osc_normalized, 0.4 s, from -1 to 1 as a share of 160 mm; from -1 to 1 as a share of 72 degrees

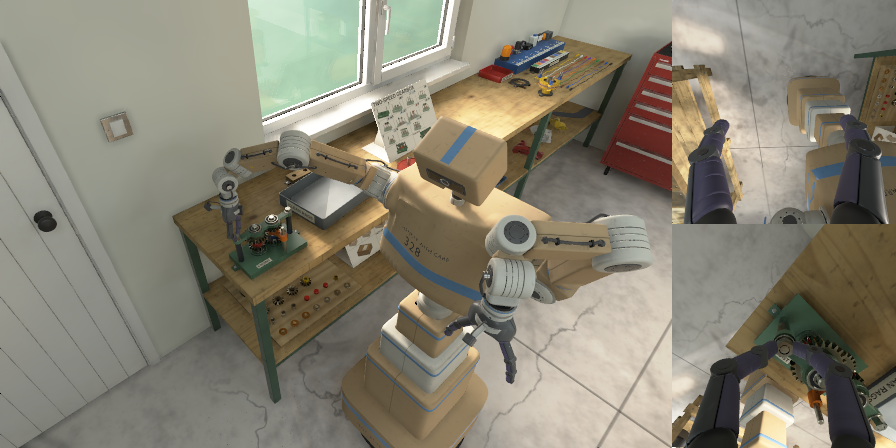R 397 -589 148, 0 -1 -100, -76 -65 0, 12, tips 0 -14 145, 0 15 146. L 328 280 367, 0 0 -100, 0 -100 0, 126, tips 0 75 146, 0 -74 147. Base. Camera 876 429 1151, -51 -55 -66, -73 68 0

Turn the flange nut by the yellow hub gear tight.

[-0.002, -0.002, -0.001, 0.003, -0.002, -0.612, 1.00, 0.000, 0.000, 0.000, 0.000, 0.000, 0.000, 0.000, 0.000, 0.000, 0.000, 0.000, 0.000, -1.00, 0.000, 0.000, 0.000, 0.000, 0.000, 0.000, 0.000, 0.000, 0.000]
